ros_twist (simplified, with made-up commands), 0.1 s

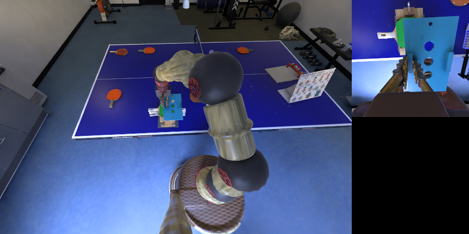R 546 244 339, 0 0 -100, 0 -100 0, 13. Base. Head -3 60. Camera 46 195 1037, 49 -3 -87, -5 -100 0

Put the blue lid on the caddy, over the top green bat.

twist: {linear: {x: -0.015, y: -0.017, z: 0.011}, angular: {x: 0.01, y: -0.02, z: 0.00}}
gripper: {position: 0.000}
cmd_vel: {linear: {x: 0.041, y: 0.012}, angular: {z: 0.00}}
head: {pan: 0.00, tilt: 0.00}
